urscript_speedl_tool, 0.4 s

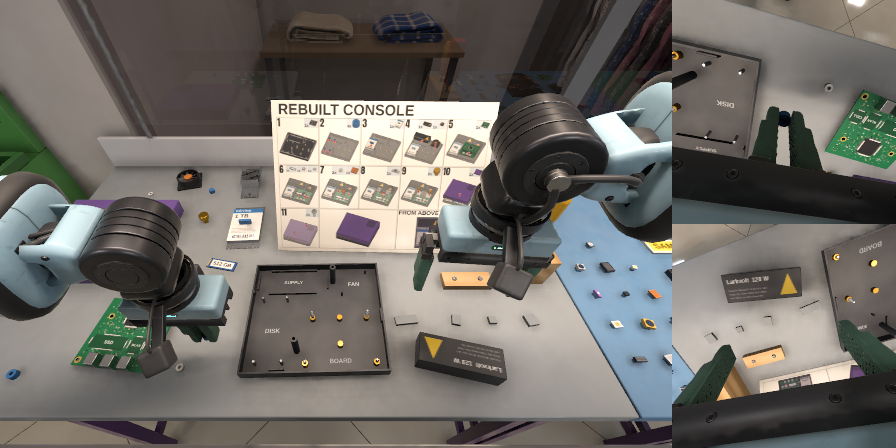R 172 352 215, 1 100 0, -100 1 8, 110. L -193 437 183, 0 100 0, -100 0 -1, 13. Base. Head 0 48. Camera 523, 0 74 68, 100 0 0

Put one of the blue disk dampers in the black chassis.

speedl(in_tool([0.000, 0.000, 0.000, 0.00, 0.00, 0.00]), a=5) # right
rq_move(0) # right
speedl(in_tool([0.045, -0.212, 0.004, 0.01, 0.02, -0.02]), a=5) # left
rq_move(255) # left
set_base([0.000, 0.000, 0.000])
set_head([0.00, 0.00])
